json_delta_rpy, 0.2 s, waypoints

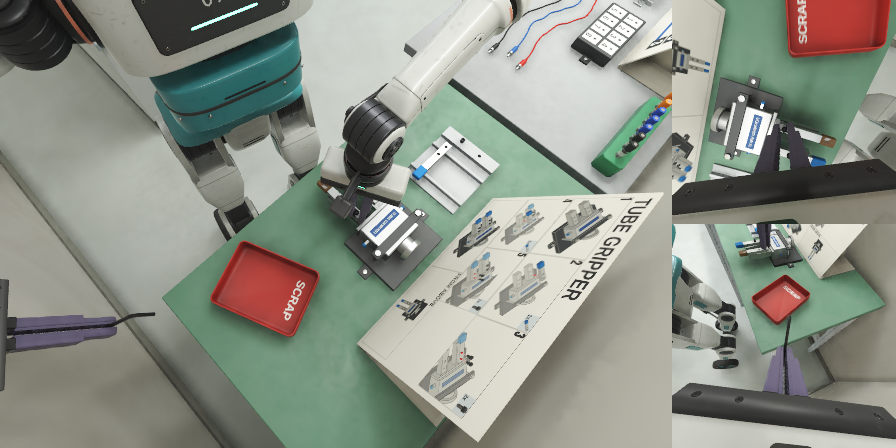R 404 -364 141, 16 55 -82, 96 -28 0, 4. L 410 80 66, 0 0 -100, -76 -65 0, 13. Base. Camera 605 -102 703, -28 20 -94, 51 86 3

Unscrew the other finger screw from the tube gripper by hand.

{"right": {"position": {"x": 0.0, "y": 0.0, "z": 0.1}, "grip": 0.00}, "left": {"rotation": {"roll": 0.0, "pitch": 0.0, "yaw": -26.5}}, "base": {"forward": -0.2, "left": 0.0, "turn_left": 0.0}}
